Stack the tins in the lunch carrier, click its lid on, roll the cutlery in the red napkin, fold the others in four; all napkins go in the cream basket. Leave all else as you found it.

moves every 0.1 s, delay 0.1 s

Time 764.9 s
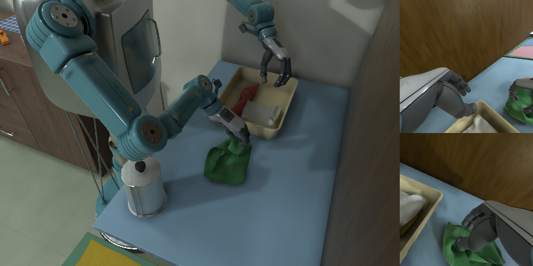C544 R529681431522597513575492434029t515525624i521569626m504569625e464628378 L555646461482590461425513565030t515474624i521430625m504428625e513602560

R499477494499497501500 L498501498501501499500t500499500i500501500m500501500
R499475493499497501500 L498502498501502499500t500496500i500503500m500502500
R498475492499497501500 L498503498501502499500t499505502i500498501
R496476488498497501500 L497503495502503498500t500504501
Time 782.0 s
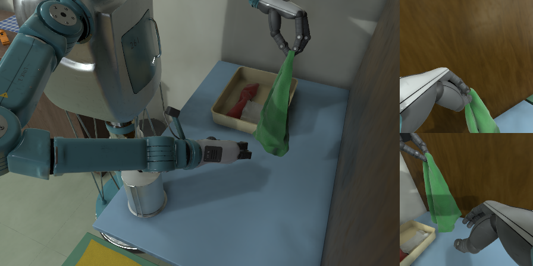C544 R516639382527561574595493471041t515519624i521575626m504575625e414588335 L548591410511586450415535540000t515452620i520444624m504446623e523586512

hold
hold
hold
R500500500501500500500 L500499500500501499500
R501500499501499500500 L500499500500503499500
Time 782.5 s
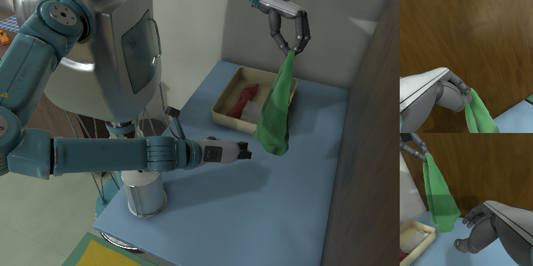C544 R516639382527561574595493471041t515519624i521575626m504575625e414588335 L548591410511586450416535541000t515452620i520444624m504446623e523586512

R501500499502499500500 L500499500500505499500
R502501499502499500500 L501499501500506498500
R502501499502499500500 L500498501500507497500
R503501499502499500500 L500498501500508497500
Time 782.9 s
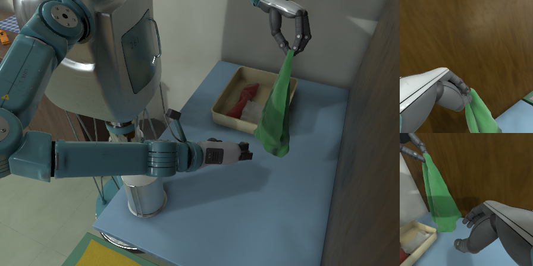C544 R517639382526559576596494472041t515519624i521575626m504575625e414589336 L548590410510586449420537547000t515452620i520444624m504446623e524586514

R503501499503499500500 L500499500500509498500
R503501498503498500500 L501499500500510498500
R503502498503498500500 L501498501500510497500
R503501498503499500500 L501498501499509497500
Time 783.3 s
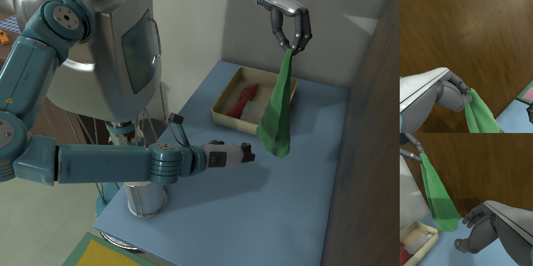C544 R518639381524556580596496474041t515519624i521575626m504575625e416593336 L548589410506585448430540559000t514452620i520445624m504446623e524586517

R503501499503499500500e504501500 L500498501499509497500
R503501499503498500500e504501500 L500498501500510497500
R503501498503498500500e503505501 L500498501500510497500i500514494
R503501498503499500500e502508502 L501498500500510497500
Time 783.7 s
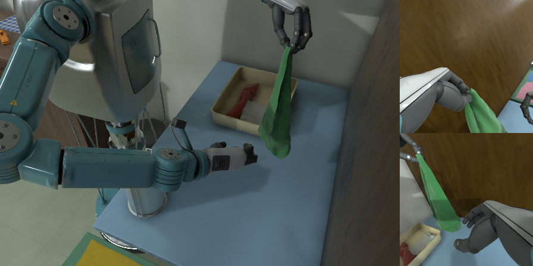C544 R519639381522552582597497476041t515519624i521575626m504575625e417593336 L548588410502585447439543567000t514452620i520445624m504446623e524586519

R503501499503499500500 L500498500500510497500
R503501499502499500500 L500498500500509497500
R503501498502499500500 L500498501500509497500
R503501498503498500500e502510503 L501497501500510497500
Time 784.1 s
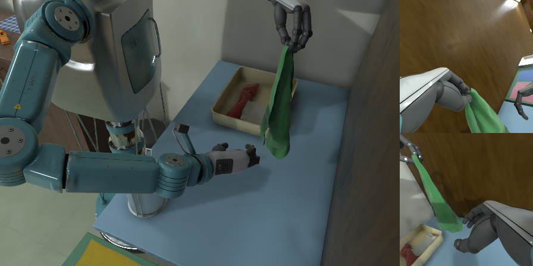C544 R520640380521549584597497477041t515519624i521575626m504575625e418596337 L548588410499585447451546574000t514452620i520445623m504446623e524585520

R503501499503498500500e502511503 L500498500500510498500
R503502498503499500500e502510503 L500498500499509498500
R503501498503499500500e503509503 L500498500500509497500
R503501499503499500500 L500498501500510497500
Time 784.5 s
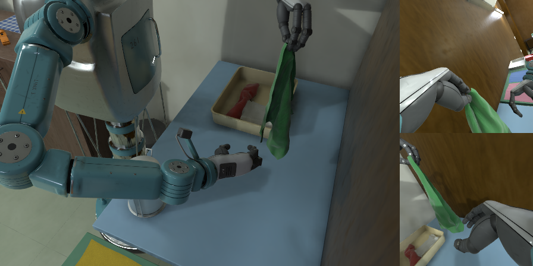C544 R522640380519545587598499480041t515519624i521575626m504575625e420601339 L548587411494585447466548581000t514452620i520445623m504445623e524585519

R503501499503498500500i500499500 L500498500500510497500m501505498
R503501499503498500500 L500499500500509497500
R503501498503499500500e503510504 L500498500500509497500
R503501499502499500500e503511504 L500498501500510497500
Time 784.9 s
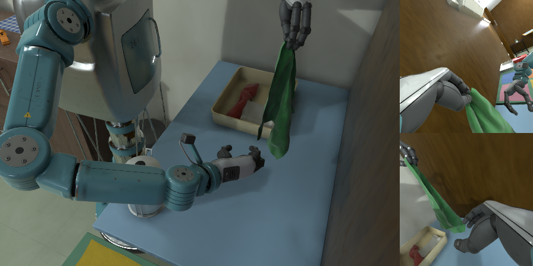C544 R523640379517541589598499482041t515519624i521574626m504575625e421603339 L548586411491585448478549584000t514452620i520445623m504445623e524585518

R502502498502499500500e503510504 L500498501500510497500
R503502499503498500500e504509504 L501499500500510497500
R503501498503499499500e505507503 L501498500500509497500
R503500499503499499500e505506503 L500499500500508497500
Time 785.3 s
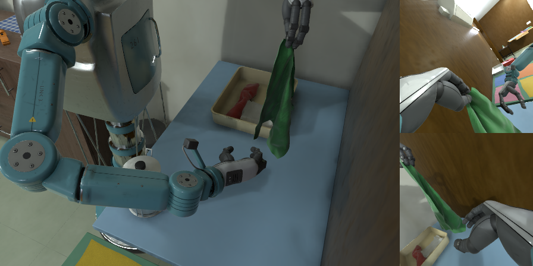C544 R524641379515538591599500484041t515519624i521574626m504575625e423608341 L548585411487585450493550586000t514452620i520445623m504445623e524585514

R502500499502499500500t500501500m500499500e504506503 L500498500500508497500
R502501499502499500500 L500498500500507498500
R502501499502499500500 L500499500500505499500
L500499500500503499500
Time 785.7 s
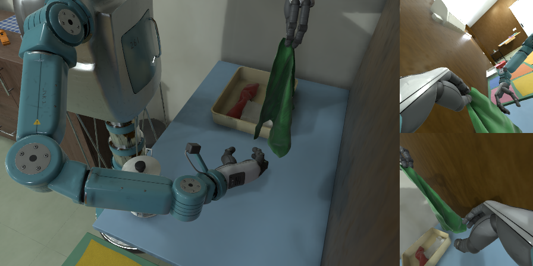C544 R525641378514535593599500485040t515519624i521574626m504574625e424610342 L548585411485586451504550587000t514452620i520445623m504445624e523584510

R501500500 L500499500500502499500
hold
hold
hold
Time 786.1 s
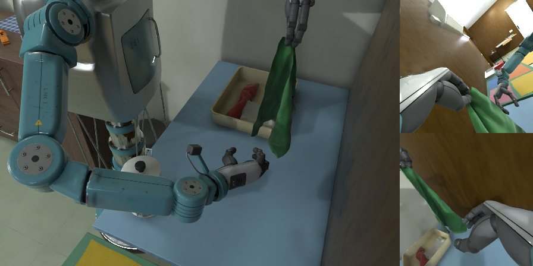C544 R525641378513534593599500486040t515520624i521574626m504574625e425611343 L548584411484586451507550586000t514452620i520445623m504445624e523583508

hold
hold
hold
hold
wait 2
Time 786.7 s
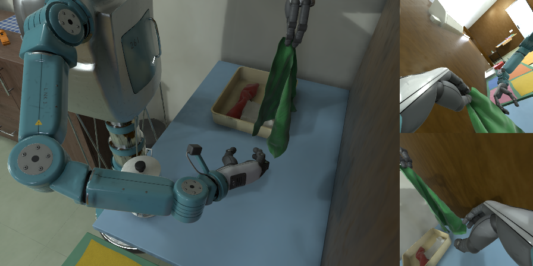C544 R525641378513534593599500486040t515520624i521574626m504574625e425611343 L548584411484586451507550586000t514452620i520445623m504445624e523583508

hold
hold
hold
hold
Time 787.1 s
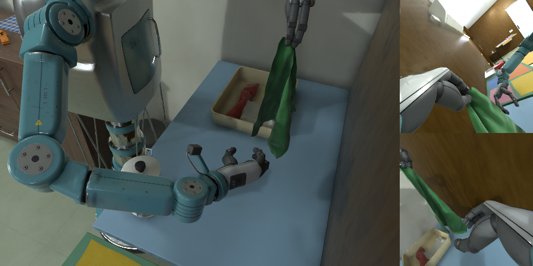C544 R525641378513534593599500486040t515520624i521574626m504574625e425611343 L548584411484586451507550586000t514452620i520445623m504445624e523583508

hold
hold
hold
hold
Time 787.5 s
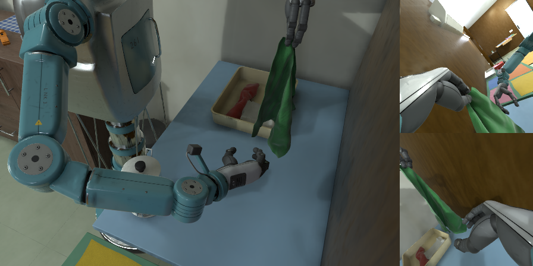C544 R525641378513534593599500486040t515520624i521574626m504574625e425611343 L548584411484586451507550586000t514452620i520445623m504445624e523583508

hold
hold
R501500502
R503500505500501500500i500499500
R505500511500502500500t500501500m500499500
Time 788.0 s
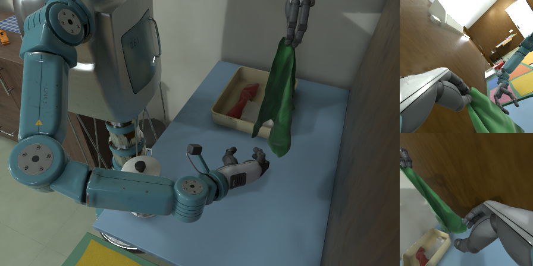C544 R526641379514534593599500485039t515520624i521574626m504574625e425611343 L548584411484586451507550586000t514452620i520445623m504445624e523583508

R508500515500503500500t500502500i500498500m500498500
R509501518500503500500t500504500i500496500
R510501520500503500500t500501500i500499500
R510501520500503500500t500501500
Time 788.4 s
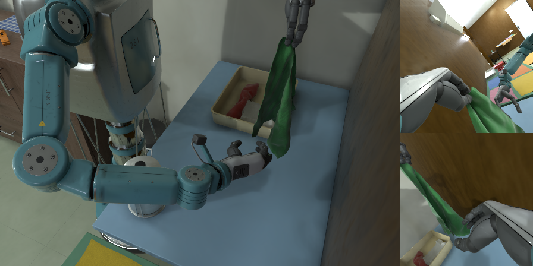C544 R529641385517534592598500482035t515522624i521571626m504572625e426612343 L548584411484586451507550586000t514452620i520445623m504445624e523583508

R508501519i500501500
R507501516500501500500
R506501515i500499500
R505502514m500499500
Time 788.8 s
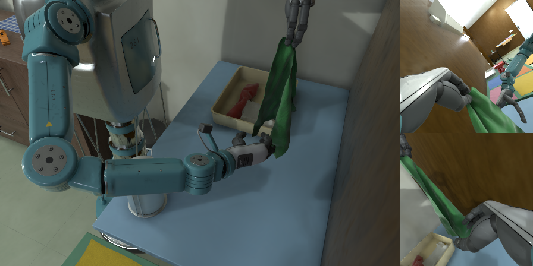C544 R532641393519534592598500479035t515522624i521572626m504572625e429614345 L548584411484586451507550586000t514452620i520445623m504445624e523583508

R505502514m501500500
R504501513m500499500
R504501511
R503501508
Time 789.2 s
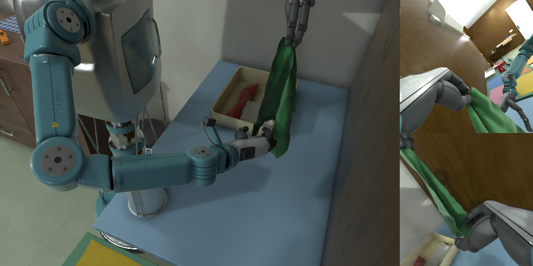C544 R534642399519534592598500479034t515522624i521571626m504571625e431615346 L548584411484586451507550586000t514452620i520445623m504445624e523583508

R502500504
R500500502
hold
hold
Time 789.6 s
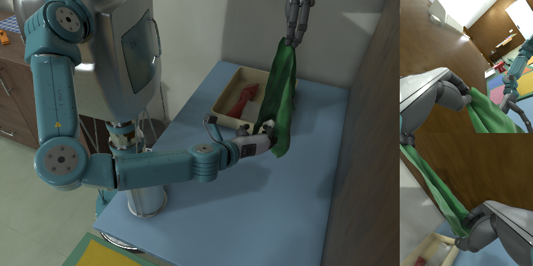C544 R535642401519534592598500479034t515522624i521571626m504571625e433615346 L548584411484586451507550586000t514452620i520445623m504445624e523583508

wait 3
Ri500498500
Rt500504500i500494500m500495500
Ri500494500
Rt500504500i500494500m500495500
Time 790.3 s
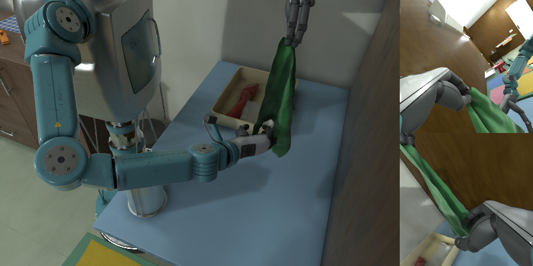C544 R535642401519534592598500479032t515523624i521569626m504570625e433615346 L548584411484586451507550586000t514452620i520445623m504445624e523583508

Rt500504500i500494500m500495500
Rt500504500i500494500m500495500
Rt499504500i500493500m500495500
Rt499504500i500493499m500495500
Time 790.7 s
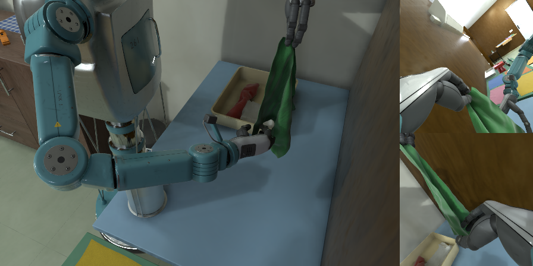C544 R535642401519534592598500479020t516528624i521561626m504563625e433615346 L548584411484586451507550586000t514452620i520445623m504445624e523583508

Rt500504500i500493499m500495500
Rt500504500i500494500m500495500
Rt500504500i500495500m500495500
Rt500504500i500495499m500495500
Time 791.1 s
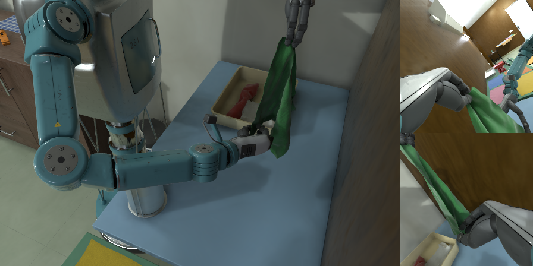C544 R535642401519534592598500479008t515532624i521553626m504557625e433615346 L548584411484586451507550586000t514452620i520445623m504445624e523583508

Rt500505500i500494499m500494500
Rt500505500m500494500
Rt500505500m500494500
Rt500504499i500498499m500497499
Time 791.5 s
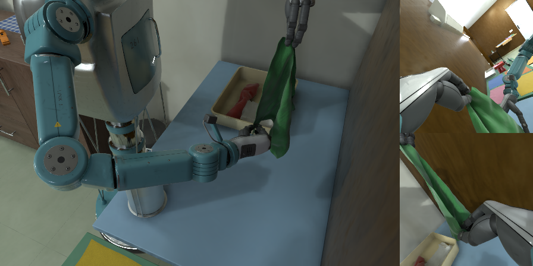C544 R535642401519534592598500479000t515535625i522549625m504551626e433615346 L548584411484586451507550586000t514452620i520445623m504445624e523583508

Rt501515495i499491496m501495497
Rt502526490i497484493m501491495
Rt504533485i497480490m501489494
Ri496481490
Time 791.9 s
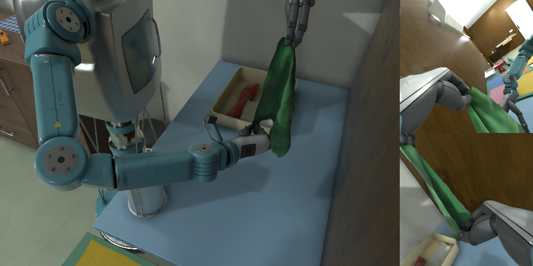C544 R535642401519534592598500479000t514536625i523547625m504548625e433615346 L548584411484586451507550586000t514452620i520445623m504445624e523583508

hold
Rt505530487
hold
hold
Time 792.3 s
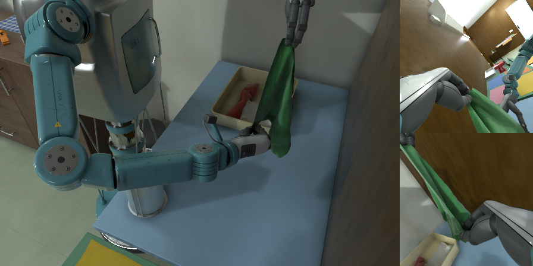C544 R535642401519534592598500479000t513538624i521547624m502548625e433615346 L548584411484586451507550586000t514452620i520445623m504445624e523583508

hold
hold
hold
hold
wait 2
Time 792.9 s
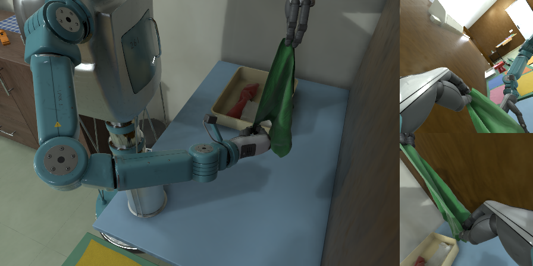C544 R535642401519534592598500479000t513539624i521547625m502548625e433615346 L548584411484586451507550586000t514452620i520445623m504445624e523583508

hold
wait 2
R501499498499501500500 L500501501500499500500
R501498496497501500500 L501503502501498500500
R501495494495502501500 L503505504502495500500
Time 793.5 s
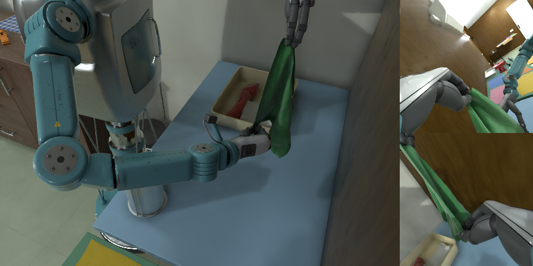C544 R535642400520536591598500478000t513539624i521547625m502548625e433614345 L548585411485586452505549587000t514452620i520445623m504445624e523584509

R501493491493503501500e502476488 L505507506502492500500
R501492488491504501500e502470487 L507509508502489500500
R501491486489504502500e503468488 L507510508503488500500
R502490485489505502500e503466489 L507510508503488501500
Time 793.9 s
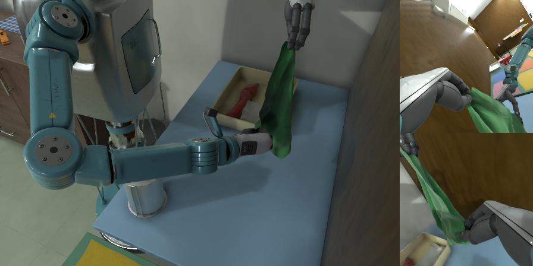C544 R536639395524548585596499473000t513539624i521547625m502548625e433602340 L551588414492588453492546588000t514452620i520445624m504445623e524585516

R502490485489505501500e504466491 L507511508504488501500
R501490485489504501500 L507511508504488500500i500514494
R501490486489504502500 L507511507503487500500
R502490486489505502500 L507512505503487501500t504483492e501496511
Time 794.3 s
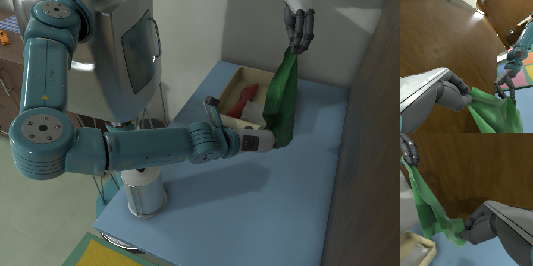C544 R536636389528559575595496468000t513539624i521547625m502548625e434592338 L554593417499590457478542588000t515453621i521445624m504446623e524585520

R504489486488505502500 L508512504503488501500
R505489486488505502500 L509512503503488501500
R505488486488504502500 L509514502504488501500m500506498
R505488486488504502500 L509514501504488502500
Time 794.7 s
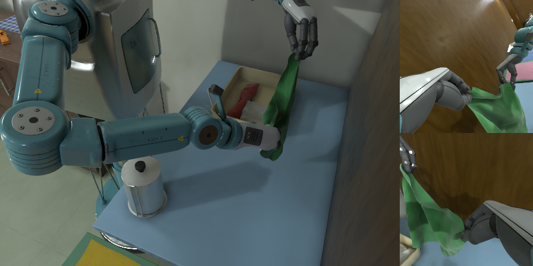C544 R538631382531574560592492462000t513539624i521547625m502548625e434587337 L558599419506592462459537584000t515452621i521445624m504446624e525584524

R504488487488504502500 L508514501503488502500i499515494
R504488487488504502500 L509514501503488501500t503483491m501505497
R505488487488504502500 L509514501503488501500m501505497
R506489488488504502500 L509514500503488502500t503482491
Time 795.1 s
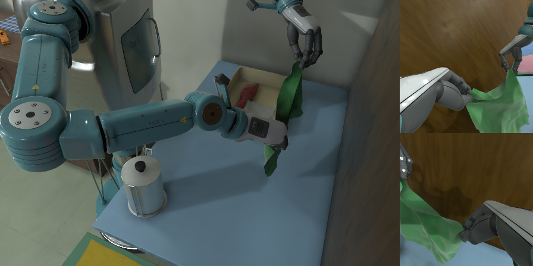C544 R540627376532583546590488459000t513539624i521547624m502548625e434585337 L562604420509594467446533577000t516452621i523446624m504447624e525585523

R507490489487504502500 L509514499503488502500
R508490491487504502500e512491502 L509514498503488502500
R508490492488503502500 L510514498502488501500i497515493m500505497
R509491492488503502500 L510514497502489501500
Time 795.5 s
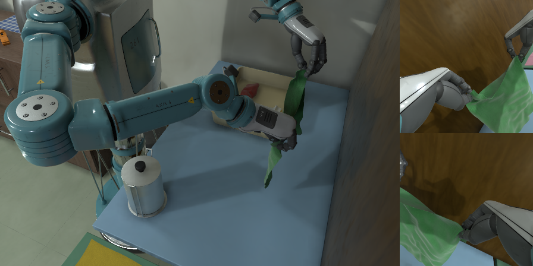C544 R543623371532591528588483456000t513540624i521547624m502548625e439582337 L566611420511596473432527568000t516452621i523445624m504447623e524586519

R510492493488503502500 L510514496501489501500
R509493494489503502500 L509513496501490501500e498500488
R507493495490503502500 L508511497501491501500
R505495497493502501500 L505507498501494501500
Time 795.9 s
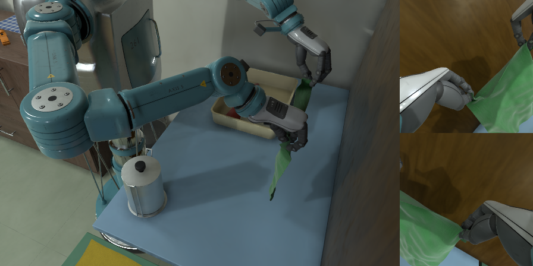C544 R547620367530595511587478456000t513540624i521547624m502548625e444580339 L570616418514596476422525557000t517452621i524445624m504447623e523587514

R503497498496501501500 L503505499501496501500
R502499499498500500500
R501500499499500500500
L500500500
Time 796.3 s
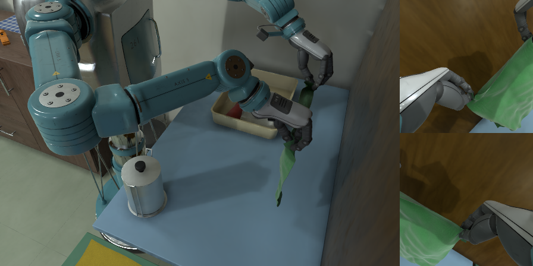C544 R548618366529595506587476456000t513540624i521547624m502548625e447579340 L571618418514597478419524553000t517452621i524445624m504447623e523587511

hold
hold
hold
hold
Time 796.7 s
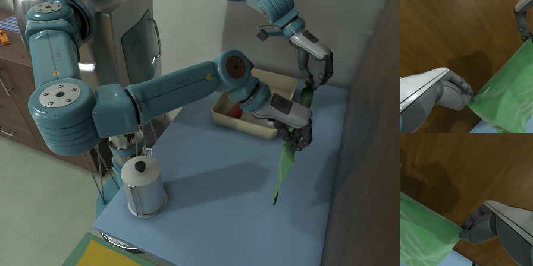C544 R548619366529596505587476456000t513540624i521547624m502548625e447579340 L571618418514597478419524553000t517452621i524445624m504447623e523587511

hold
hold
hold
hold
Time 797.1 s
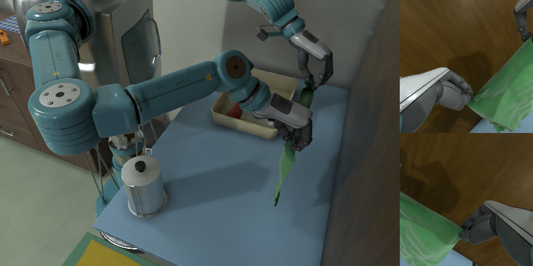C544 R548619366529596505587476456000t513540624i521547624m502548625e447579340 L571618418514597478419524553000t517452621i524445624m504447623e523587511

hold
hold
hold
hold
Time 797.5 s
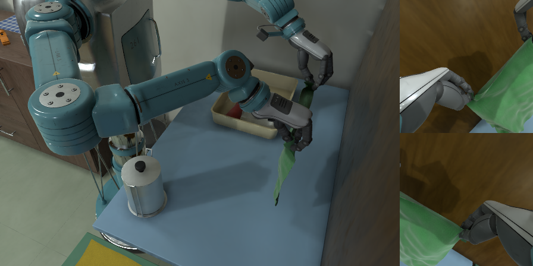C544 R548619366529596505587476456000t513540624i521547624m502548625e447579340 L571618418514597478419524553000t517452621i524445624m504447623e523587511

hold
hold
hold
hold
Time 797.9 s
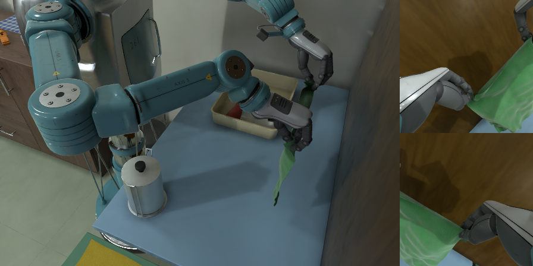C544 R548619366529596505587476456000t513540624i521547624m502548625e447579340 L571618418514597478419524553000t517452621i524445624m504447623e523587511

hold
hold
hold
hold
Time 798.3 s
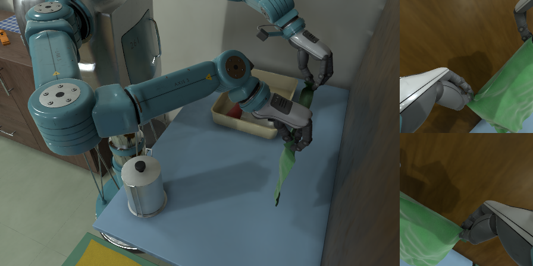C544 R548619366529596505587476456000t513540624i521547624m502548625e447579340 L571618418514597478419524553000t517452621i524445624m504447623e523587511

hold
hold
hold
hold
hold
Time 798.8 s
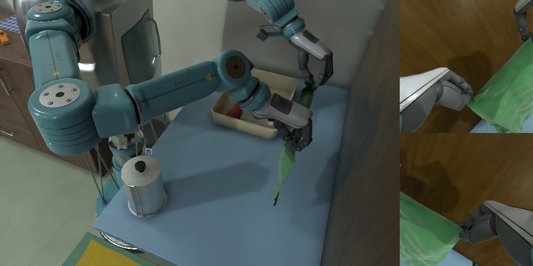C544 R548619366529596505587476456000t513540624i521547624m502548625e447579340 L571618418514597478419524553000t517452621i524445624m504447623e523587511

hold
hold
R501501500 L501501500500499500500
R503503500499500500500 L503503499500498500500
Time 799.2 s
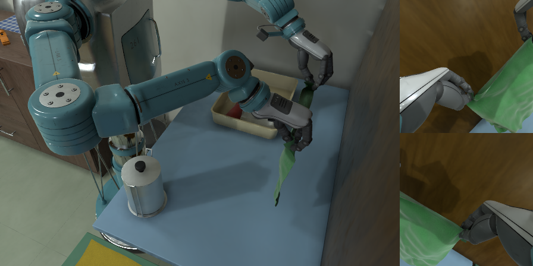C544 R548619366529596505587476456000t513540624i521547624m502548625e447579340 L571618418514597478419524553000t517452621i524445624m504447623e523587511

R505506499 L505506498500497499500
R508508498498500501500 L507508497501496499500
R510509498 L509510496501495499500
R511510497497500501500 L511512495501495499500
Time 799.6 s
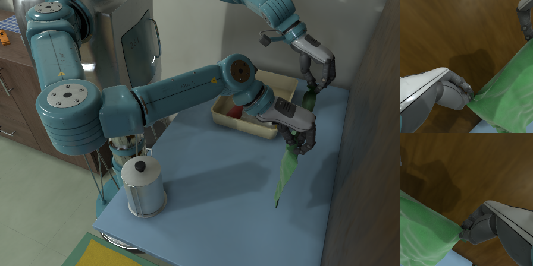C544 R551621365528596503587476457000t513540624i521547624m502548625e449580341 L574621417516597480416524549000t516451621i524445624m504447623e522588509

R511512497497499501500 L510513495501495499500
R509513498498499502500 L509513497501494499500
R506513499 L506513498501495499500
R502513500499500501500 L503514499501496500500
